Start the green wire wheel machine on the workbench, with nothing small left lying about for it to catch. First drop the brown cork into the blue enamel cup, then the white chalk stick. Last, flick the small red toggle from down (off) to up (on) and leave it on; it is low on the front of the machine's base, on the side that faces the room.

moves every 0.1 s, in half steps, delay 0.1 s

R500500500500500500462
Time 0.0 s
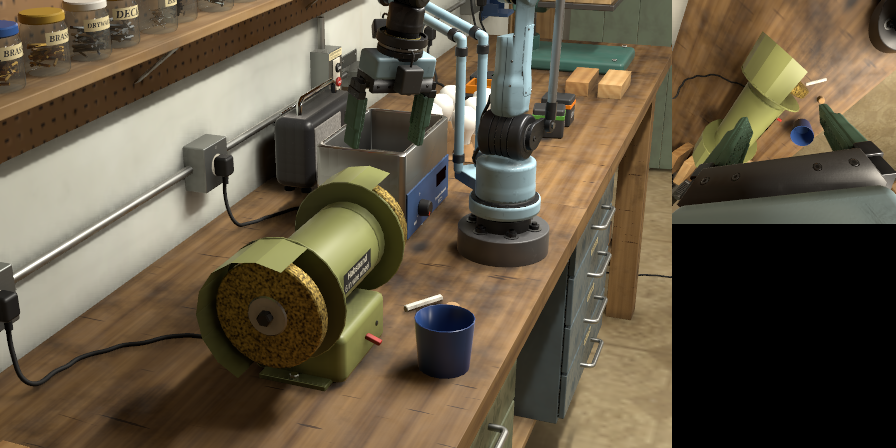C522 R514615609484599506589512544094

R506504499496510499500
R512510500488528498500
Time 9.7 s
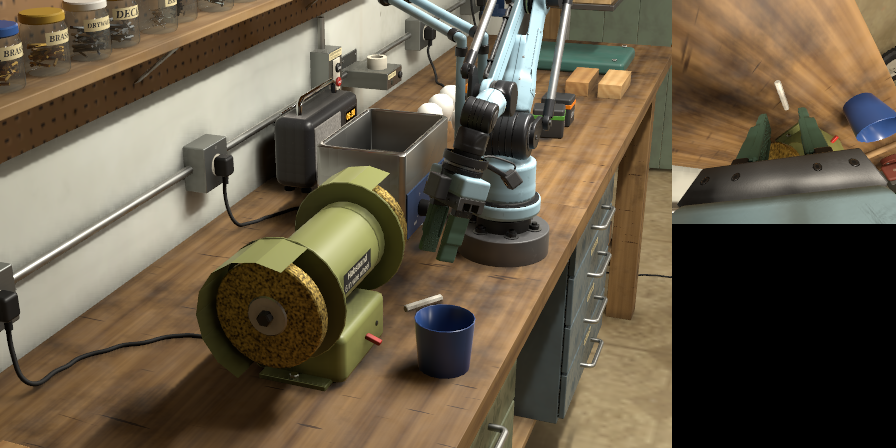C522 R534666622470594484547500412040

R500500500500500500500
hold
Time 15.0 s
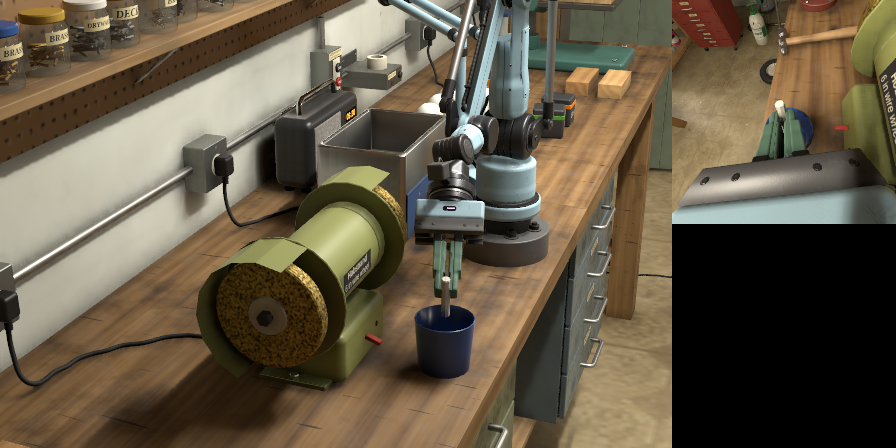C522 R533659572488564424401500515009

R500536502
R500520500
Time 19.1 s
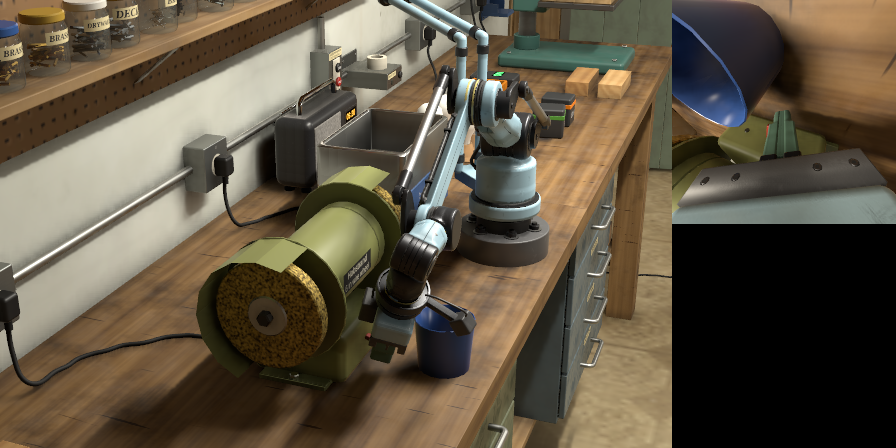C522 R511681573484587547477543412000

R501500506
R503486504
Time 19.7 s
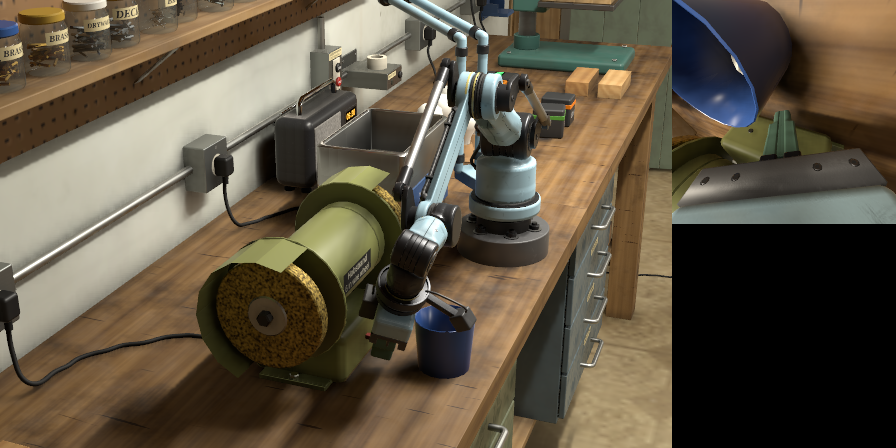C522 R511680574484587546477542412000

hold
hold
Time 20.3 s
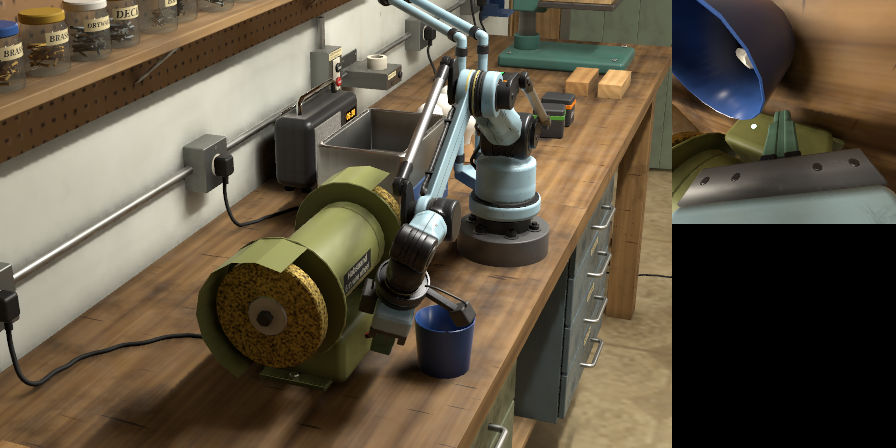C522 R511677573484587546478542412000

R519426460490466497540
R536418468496462498540
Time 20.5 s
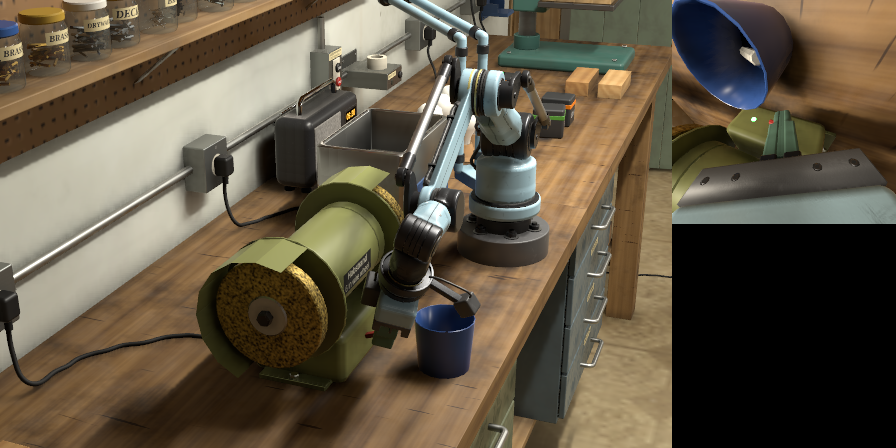C522 R512671569481588543485541410002

R549420480506466501540
R557434493509474505540
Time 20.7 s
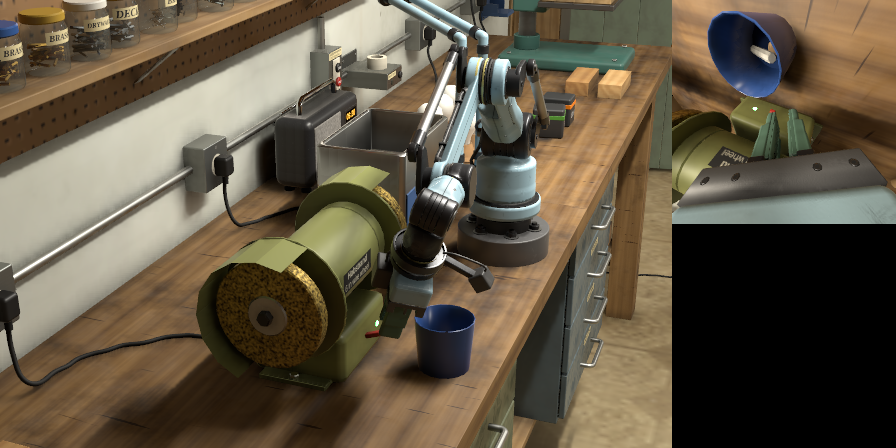C522 R515665567478589539495539408023

R557452499505482505540
R544470504502488502540
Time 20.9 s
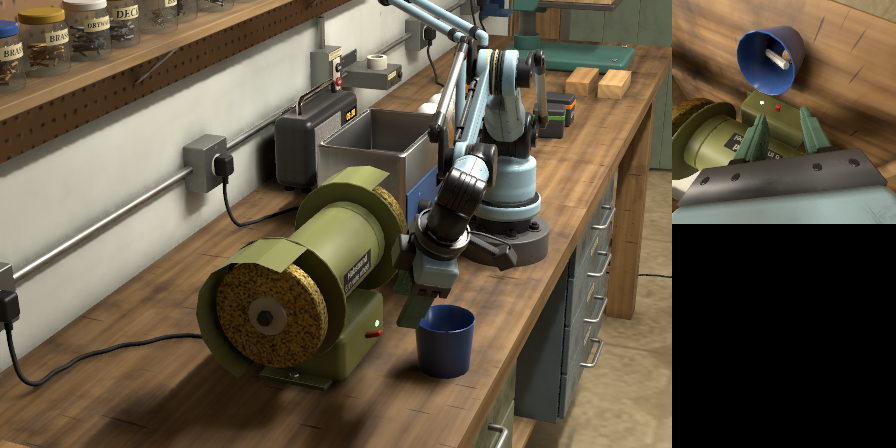C522 R522657566471587540504543410059

R532482502500492500527
R516492502
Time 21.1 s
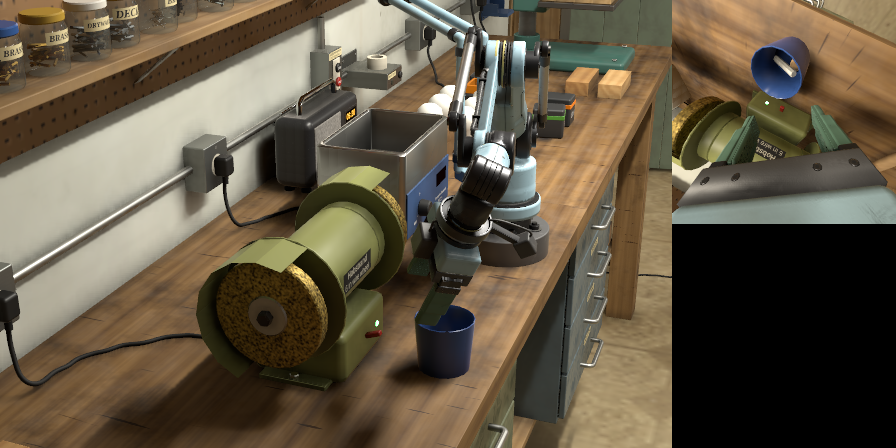C522 R525654566470587539507543410081

hold
R502500500
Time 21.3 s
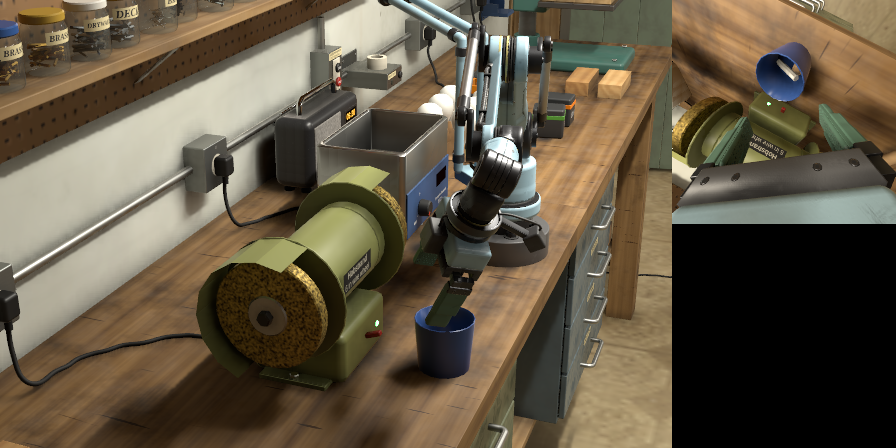C522 R527653566469587538508543410094

hold
hold
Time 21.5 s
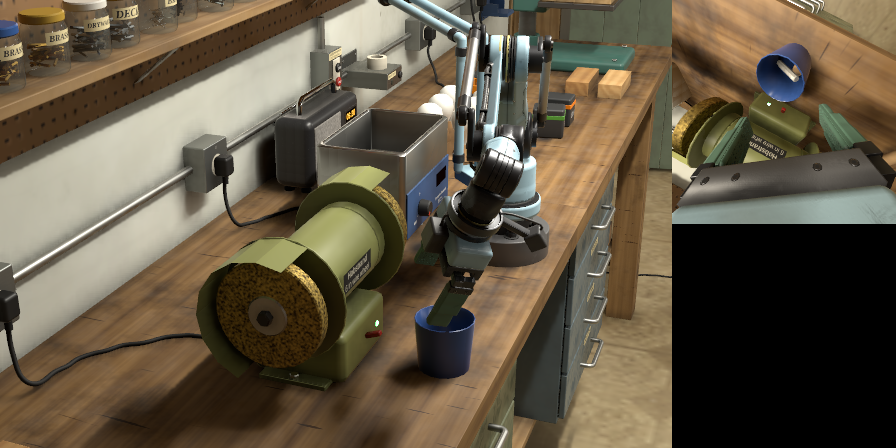C522 R527653566469587538508543410094

hold
hold
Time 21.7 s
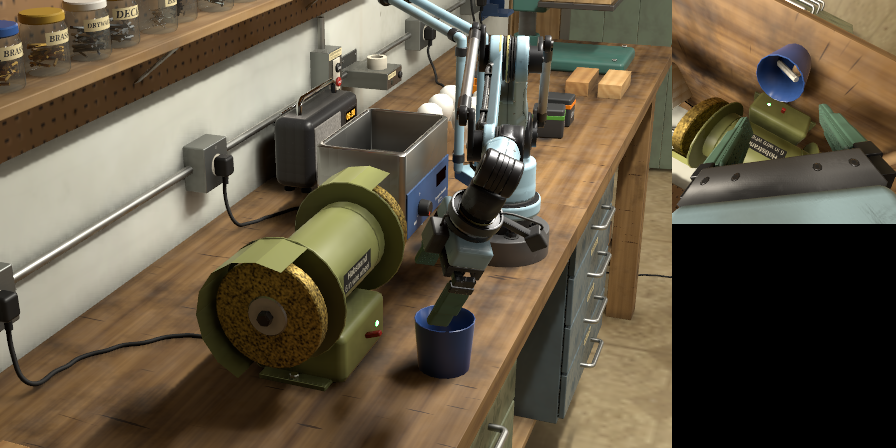C522 R527653566469587539508543410094

hold
hold
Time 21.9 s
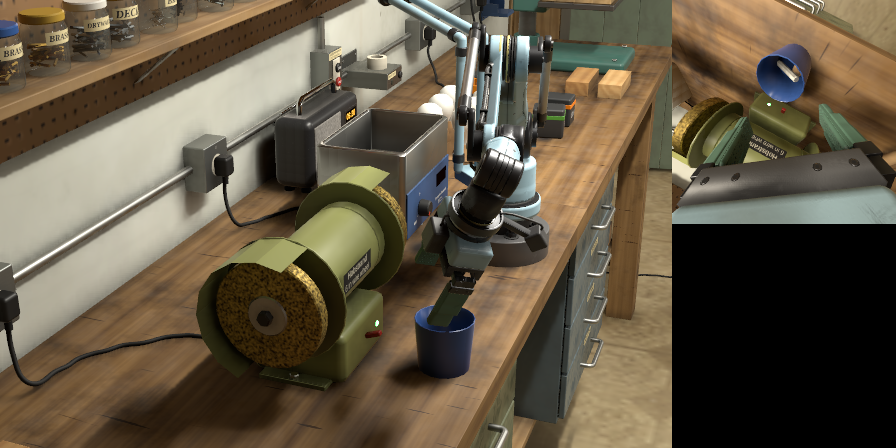C522 R527653566469587539508543410094

hold
hold
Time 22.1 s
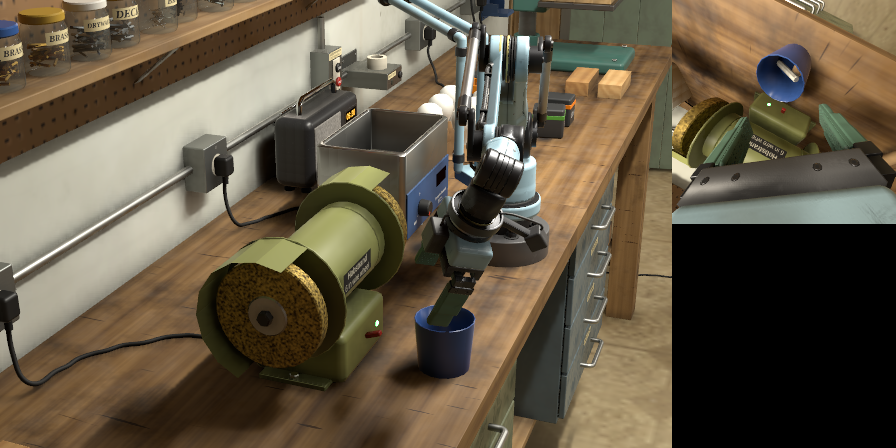C522 R527653566469587539508543410094

hold
hold
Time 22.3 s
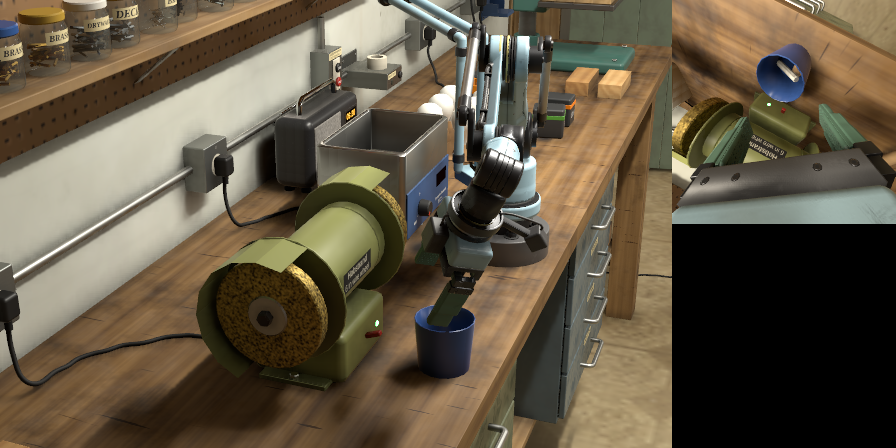C522 R527653566469587539508543410094

hold
hold
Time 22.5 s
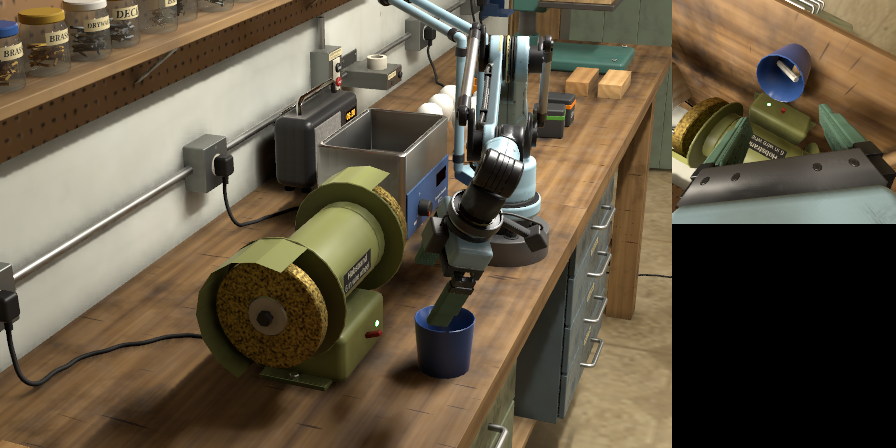C522 R527653566469587539508543410094

hold
hold
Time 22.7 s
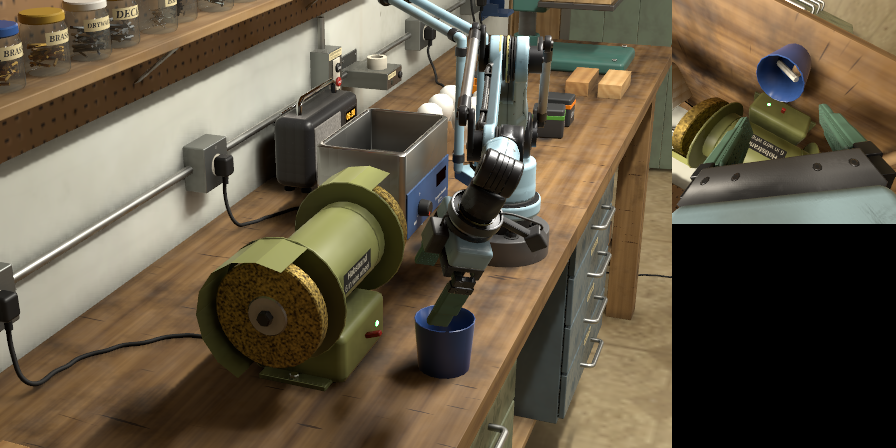C522 R527653566469587539508543410094

hold
hold
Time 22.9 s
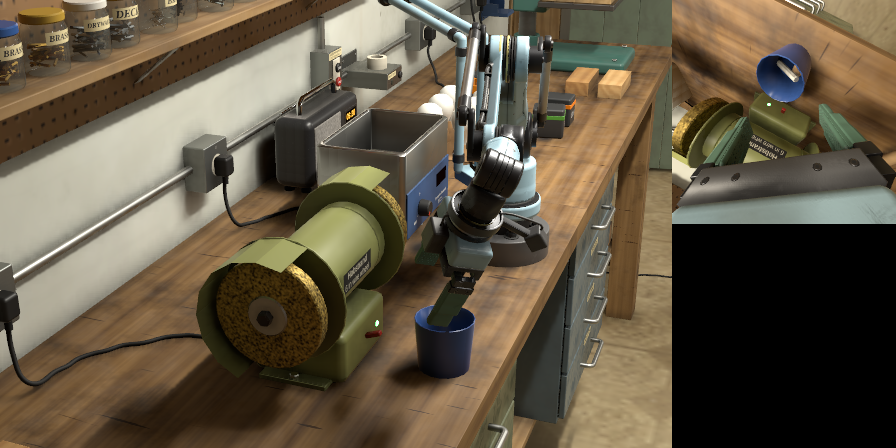C522 R527653566469587539508543410094

hold
hold
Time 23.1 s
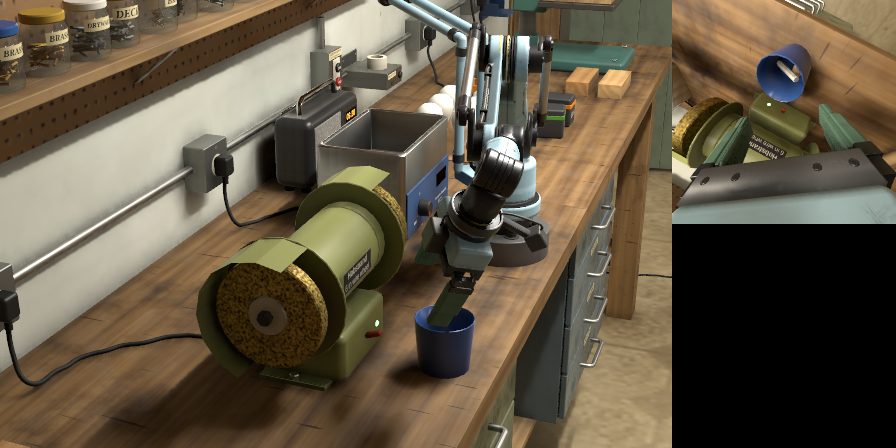C522 R527653566469587539508543410094

hold
hold
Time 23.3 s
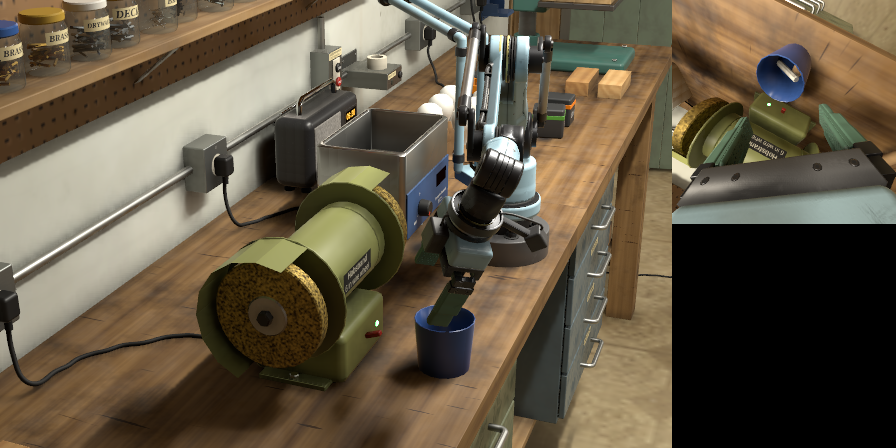C522 R527653566469587539508543410094

hold
hold
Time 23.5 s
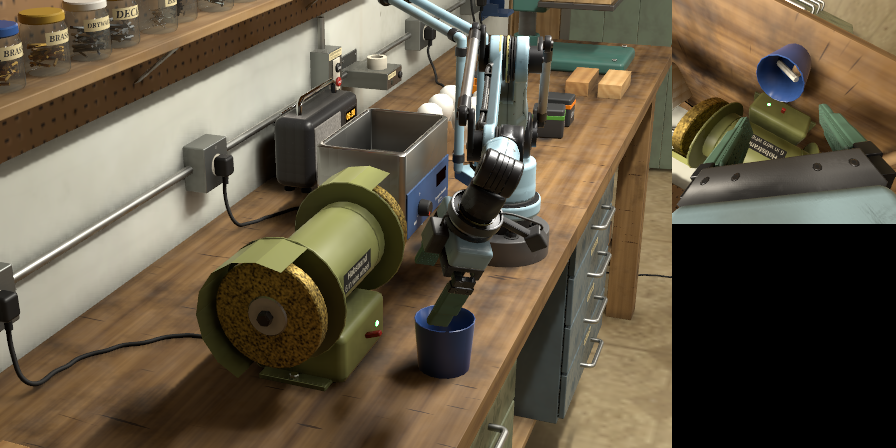C522 R527653566469587539508543410094

hold
hold
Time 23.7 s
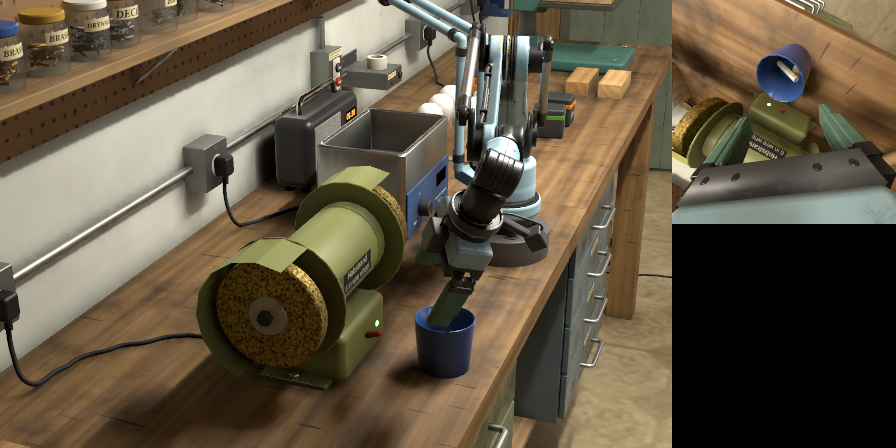C522 R527653566469587539508543410094

done
